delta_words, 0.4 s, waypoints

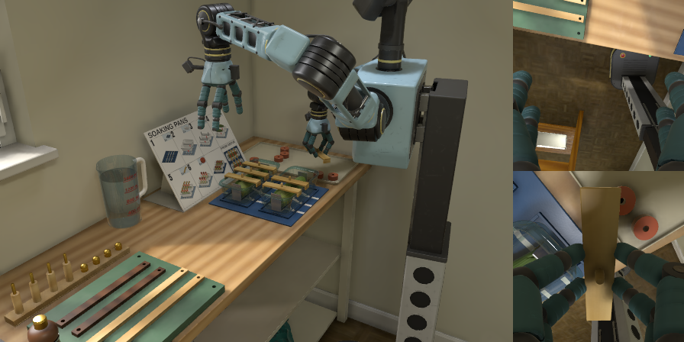R 216 689 1705, 0 100 0, 91 0 40, 21, tips 18 -18 130, 19 20 131, -19 19 131, -19 -18 130. L -90 358 1121, 0 100 0, 38 0 92, 112, tips 19 66 131, 19 -66 131, -19 -66 131, -19 66 131. Base. Camera 824, -1 41 91, 100 2 0

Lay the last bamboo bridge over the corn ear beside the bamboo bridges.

R left 64 down 2 near 70 ccw 28 close 15t500523489i500463479m500463478r500535480 L right 0 B500500500
